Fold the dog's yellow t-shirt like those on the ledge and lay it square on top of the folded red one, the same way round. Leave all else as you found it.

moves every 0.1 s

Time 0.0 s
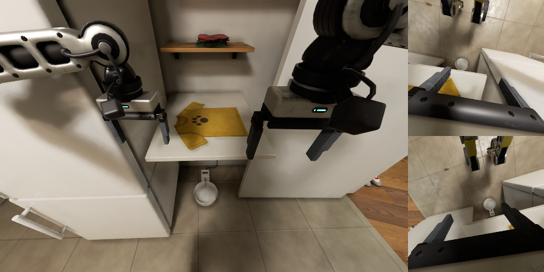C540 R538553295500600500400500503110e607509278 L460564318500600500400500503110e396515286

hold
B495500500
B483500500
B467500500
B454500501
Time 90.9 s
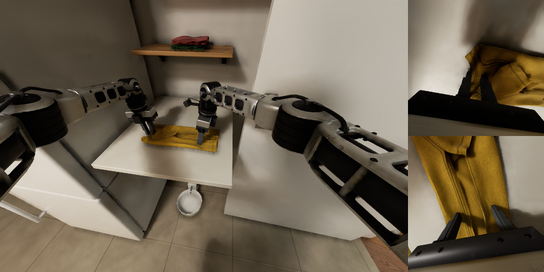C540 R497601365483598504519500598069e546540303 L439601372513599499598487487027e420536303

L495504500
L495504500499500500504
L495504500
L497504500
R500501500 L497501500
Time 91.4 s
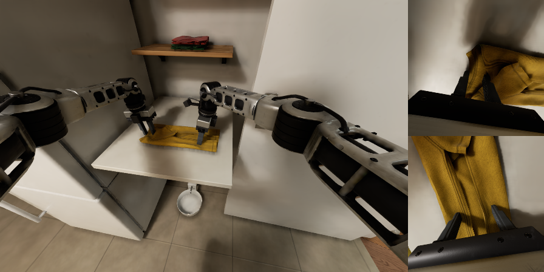C540 R497601365483598504519500598069e547540303 L437601372512599498598487487031e420536303

L499496500500500500507
L502491499500500501500
R500501500 L506489498500500502508
L507492499500500503500
L506498500
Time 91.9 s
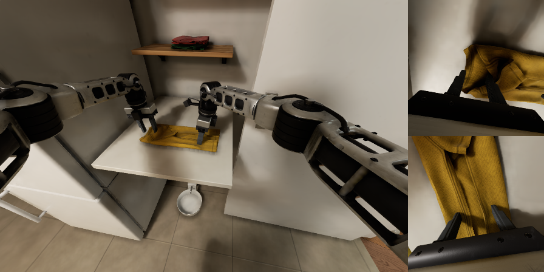C540 R497601365483599504519500598069e547540303 L439597372509600498599491487046e419534303

R500500500 L504502500500501501500
L501503500
R500501500
hold
hold
L500501500500500501496
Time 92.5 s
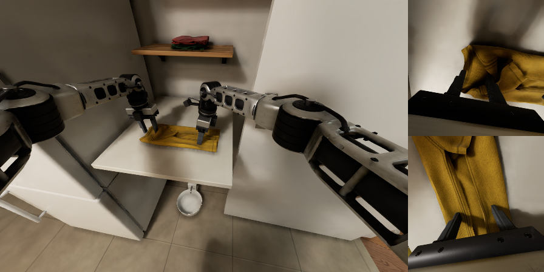C540 R497601364483599504519500598069e547540303 L440598372509600498599491486046e420534303

R500502500 L499506500501499503500
L498510500501499505500
L498511500
L500510501
R500502500 L499507501
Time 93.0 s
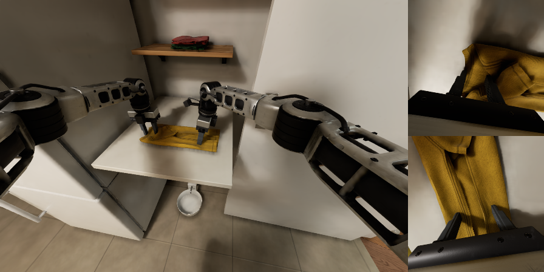C540 R497601365483599504519500598069e547540303 L439602372503600500599496487041e421535303

L499507500
R499503501 L499506500500500500500
hold
R500503501 L500505500
R500504501
hold
L499504500
hold
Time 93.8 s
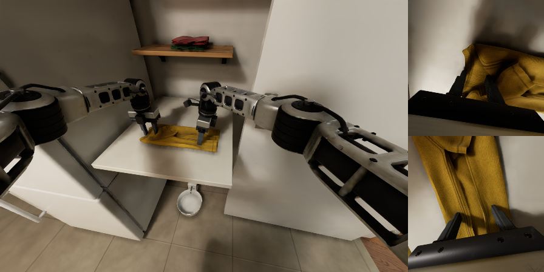C540 R497601365483599504519500598069e546540304 L439602372503600500599497487041e420535303

L500505500499500500495
hold
hold
L500505500500500499500
L500505500500500499495
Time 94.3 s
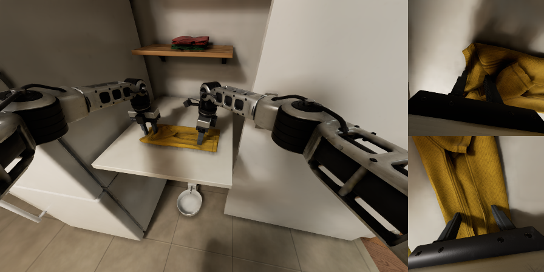C540 R497601365483599504519500598069e546540304 L439602372503600500599498487037e421535303

hold
L500504500499500500495
L500505500
L499505500500500499494
hold
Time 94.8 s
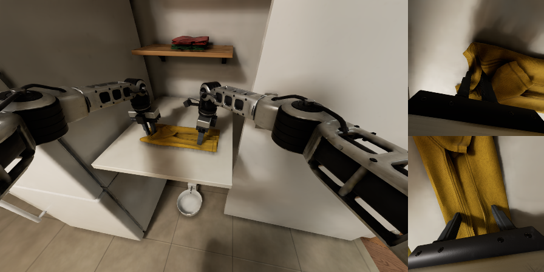C540 R497601365483598504519500598069e546540304 L439602372503600500599497487021e420535303

L499505500499500500495
hold
L499505500500500500495
hold
L498505500499500500496
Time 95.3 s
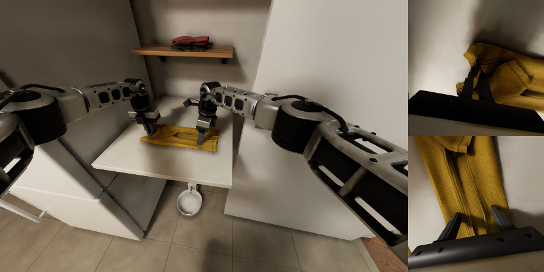C540 R497601365483598504519500598069e546540304 L440602372503600500599497487012e420535303

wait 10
L498506500
hold
L498505500
hold
hold
hold
hold
hold
hold
hold
hold
hold
L498506500
hold
L498505500
hold
hold
hold
hold
hold
hold
hold
hold
L498506500
hold
L498505500
hold
hold
hold
hold
hold
hold
hold
L498506500
hold
L498505500
hold
hold
hold
hold
hold
hold
hold
L498506500
hold
L498505500
hold
hold
hold
L498504500
hold
hold
L498503500
hold
L498503500500500501495
hold
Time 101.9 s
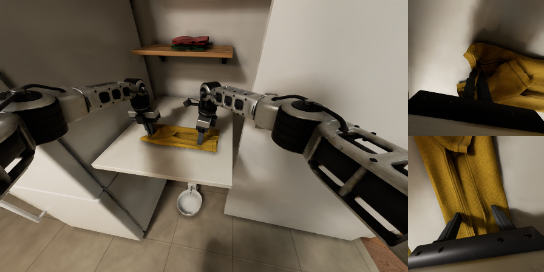C540 R497601365483599504519500598069e546540303 L440602372503600500599497487003e421535303

hold
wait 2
L499501500
L500498500
L500494500
R500503500 L501491500
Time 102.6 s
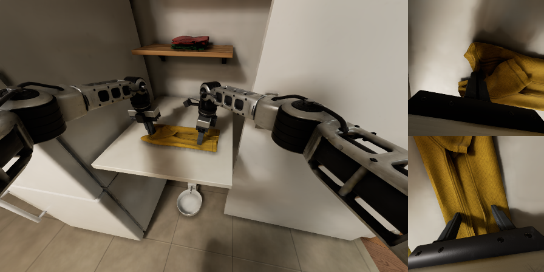C540 R497601365483599503519500598069e546540303 L440600372503600500599497487002e420534303

L503489500500500501500
L504488500
L505487499500500501500
L505487499499500502500
L507485500500500502500
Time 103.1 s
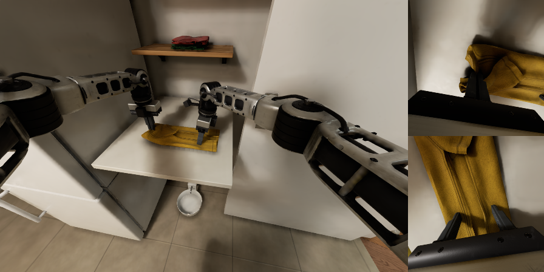C540 R497601365483599504519500598069e547540303 L443593371500600499599500487002e421530303

L509484499500500502500
L510484499500500502500
L511484499500500502500
L511485499500500502500
L511487499500500502500
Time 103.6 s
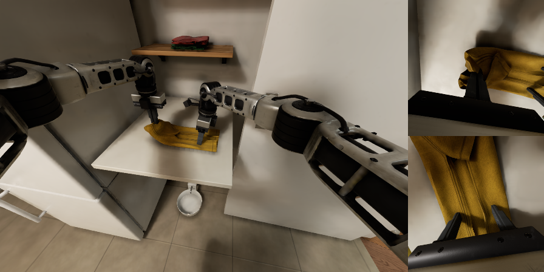C540 R497601365483599504519500598069e547540303 L448584371497600500599503487002e423525304

L512488498500500502500
L512489499500500502500
L512490499500500502500
R500504501 L511492499500500502500
L511493499
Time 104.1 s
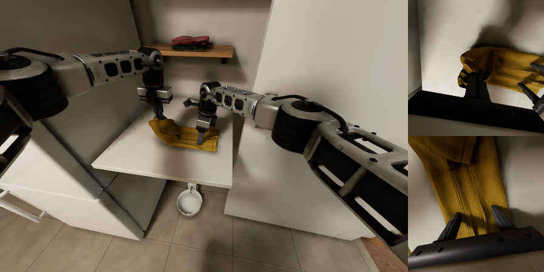C540 R497601365483599503519500598069e546540303 L455578370493600500599507487002e428522304

L510493499500500501500
R500503500 L510494499500500501500
L508496499500500501500
L504499500
hold
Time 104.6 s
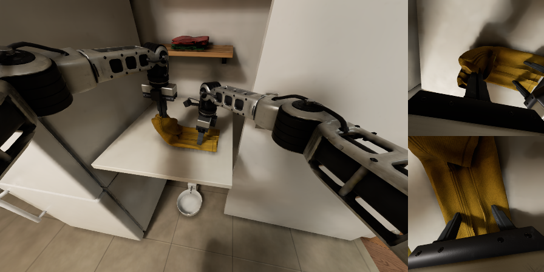C540 R497601365483599504519500598069e547540303 L459576369492600500599508487002e430521305

R500502501
hold
hold
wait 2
R500499500 L501499501
R500496500 L501499501501500501500
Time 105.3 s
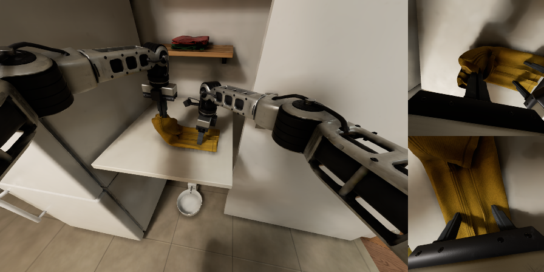C540 R497600364483599503519500598069e547540303 L459576369492600500599508487002e431521305

R501493500 L502498500
R501491500 L502498500
R502490500 L504497500
R503490499 L505498500
R507489495 L506498500501500500500
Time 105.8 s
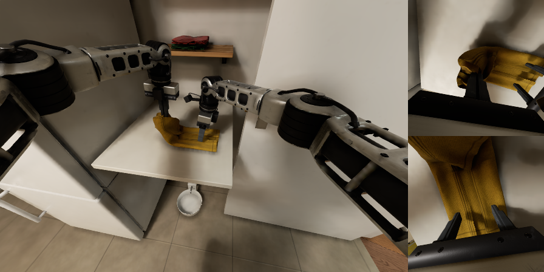C540 R498596364483599504519500598069e549537304 L461575369491600501599509487002e432520305

R513488491 L507498499
R521487485 L509497499501500501500
R526487479 L512498498501500501500
R530486476 L515498498501500501500
R532487473 L517498498502500501500
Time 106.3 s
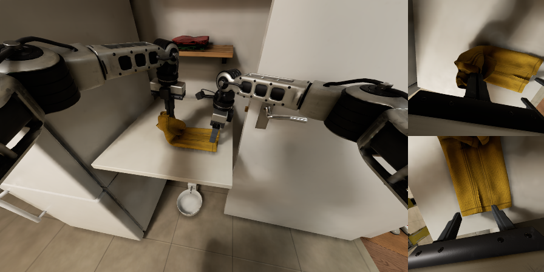C540 R512588354483599504519499598069e571532303 L467573368490599503599511487002e435519305

R532489473 L518498497
R530491475499500500503 L519499497501500501500
R527494477 L518500497501500501500
R524495478 L517501498502500501500
R522495479 L516502498502501501500
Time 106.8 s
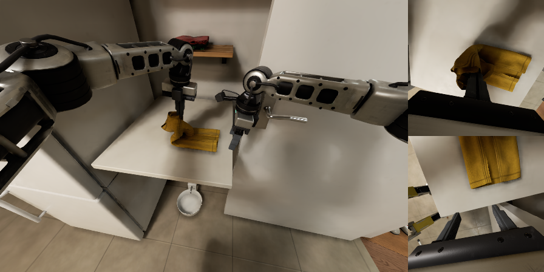C540 R527584340483598504519500598072e592530295 L477573367488599507598513487002e440518305

R521496480500500500504 L516504497502501501500
R521497481 L516506498502500501500
R520497482 L516508498502500501500
R518497483 L515509498502500501500
R516498483 L514510498501500501500
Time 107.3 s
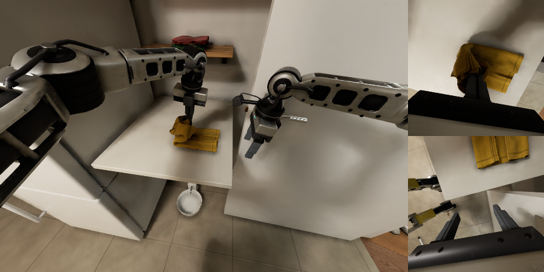C540 R538582330483598504519499598076e604529286 L486577366486599510598515487002e445520306

R515498484 L514511498501500501500
R514499485499500500504 L513511498502500501500
R513499487 L512510498502501501500
R511499488 L511510499
R509499489 L510509499501500501500
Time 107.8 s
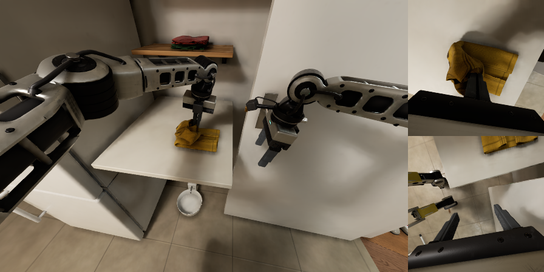C540 R545581322483598503519500598080e612529279 L493583365485598512598517487002e451522306

R508500491 L508508499
R505500495 L504505499
hold
hold
hold
hold
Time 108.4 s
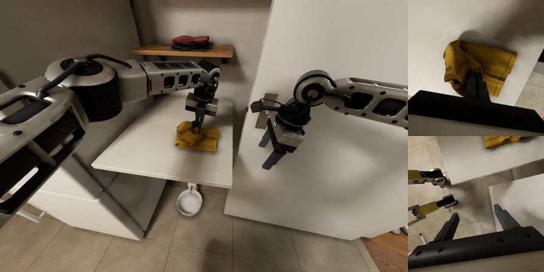C540 R546581320483599503519500598080e614530276 L494585364484598513598518487002e453524306

hold
hold
hold
hold
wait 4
L501500500
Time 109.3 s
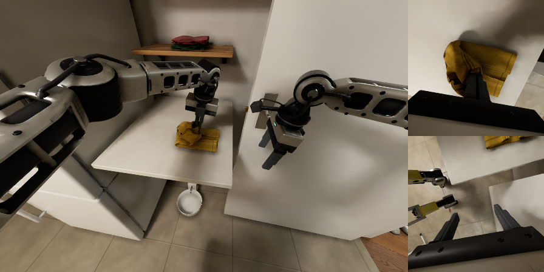C540 R546581321483599503519500598080e614530276 L494584364484598513598518487002e453524306

hold
L498498500
L493494501
L490489502499500499500
L489488501498500499500
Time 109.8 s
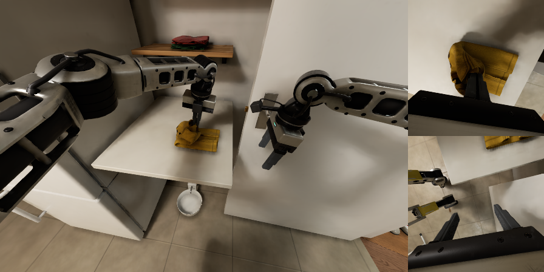C540 R546581321483599503519500598080e614530276 L491581365485598512598517487002e451522306

L487488501498500499500
L486487502498500499500
L485487502498500499500
L484488502498500498500
L483489502498499498500
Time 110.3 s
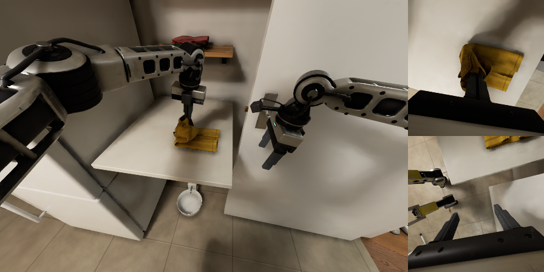C540 R546581321483599503519500598080e614530276 L483574366488599508598513486002e444519306

L482491503498499499500
L481494503498500499500
L481496502498500498500
L480498502498500497500
L480500503498500497500
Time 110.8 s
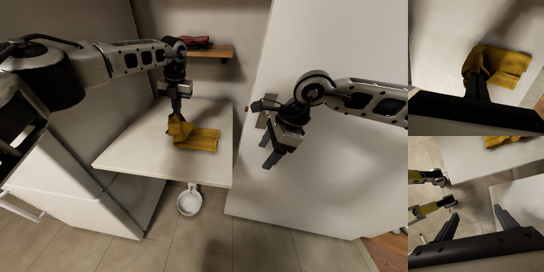C540 R546581321483599503519500598080e614530276 L472572367492600505599509486002e437518305

L479502503498500497500
L479503503498500497500
L480503503498500496500
L481503503498500496500
L481503503499500497500
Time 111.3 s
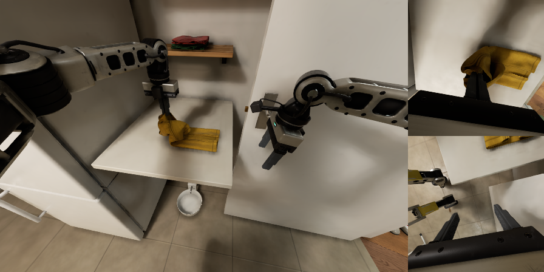C540 R546581321483599503519500598080e614530276 L461573369499600501599501486002e430520304

L483504502499500497500
L485506502
L486507502500500498500
L487509502500500498500
L487510502499500498500
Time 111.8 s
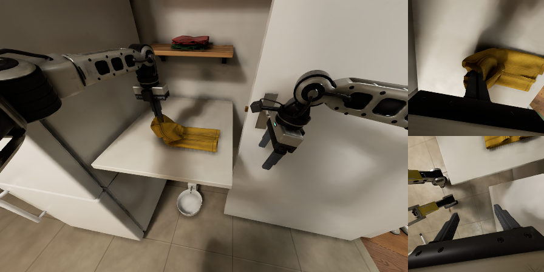C540 R546581321483599503519500598080e614530276 L453577370503600500599497486002e424523303

L488511502
L490512501500500498500
L491512501
L492512501500500499500
L493511501500500499500
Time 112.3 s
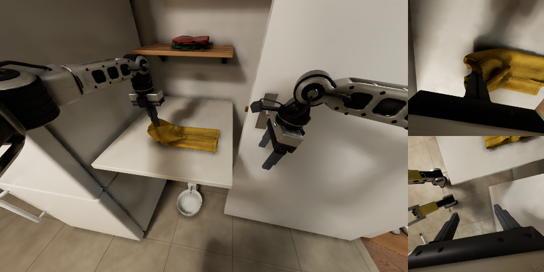C540 R546581321483599503519500598080e614530276 L448584371506600499599494486002e421526303

L494509501
L496507500500500499500
hold
hold
hold
hold
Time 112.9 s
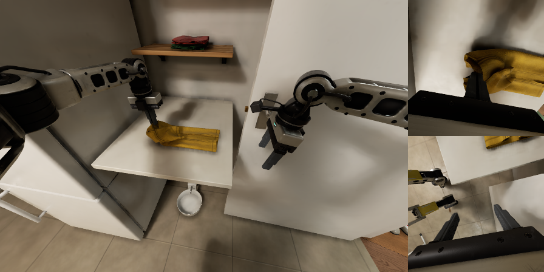C540 R546581321483599503519500598080e614530276 L446586371507600500599493486002e420528303

L497501501
L494503501
L493505501500499499500
L492505501
L492506501
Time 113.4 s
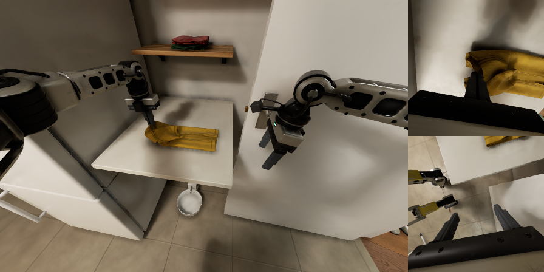C540 R546581321483599503519500598080e614530276 L443588371507600500599493487002e419529302

L491507501499500499500
L491508502
L492508502
L493508501
L493509500
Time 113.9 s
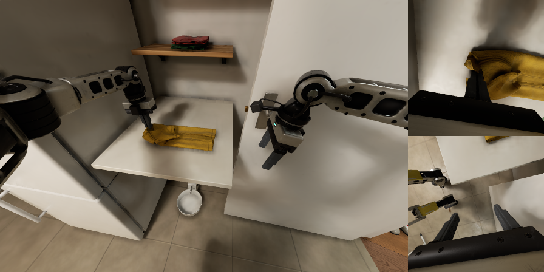C540 R546581321483599503519500598080e614530276 L439593372508600499599492487002e419532302

L493509501
L494509501
L496509501
L496509501
L496508500500500501500
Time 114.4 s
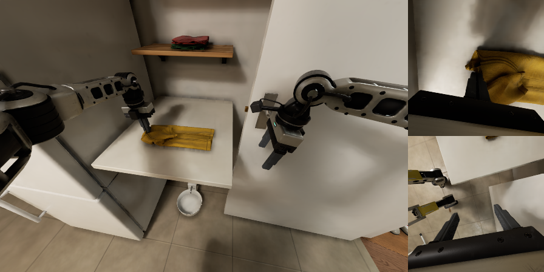C540 R546581321483599503519500598080e614530276 L436598372508600499599492487002e419535302

L497507500
L498506500
L499506501
hold
hold
